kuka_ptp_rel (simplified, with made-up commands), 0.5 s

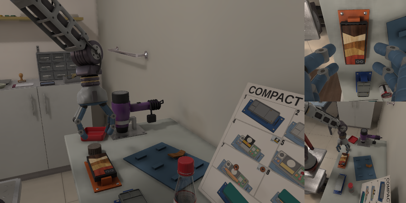R joints -30 8 126 -12 52 38, 626 151 130, 1 -19 -98, 100 0 0, 60, tips 18 -38 146, 18 38 146, -18 38 147, -18 -38 147. Torso joints 406. Base. Camera 498 -600 436, 38 88 -27, 92 -40 -1

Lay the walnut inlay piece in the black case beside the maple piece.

PTP_REL {A1 0.03, A2 -0.62, A3 -0.55, A4 0.18, A5 1.14, A6 -0.34}
GRIP(61.2)
